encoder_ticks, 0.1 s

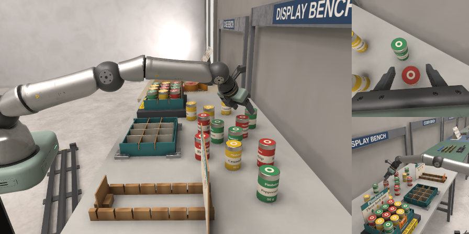R joints 4 71 -10 28 39 50 -47, 903 -23 124, 61 28 -74, 42 -91 0, 70. Torso joints 479. Base. Camera 467 -835 449, 18 91 -36, 98 -21 -5
2098,2851,1932,2361,2497,2612,1513,70,479,0,0,2048

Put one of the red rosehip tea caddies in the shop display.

2097,2853,1937,2378,2499,2594,1504,70,479,0,0,2048
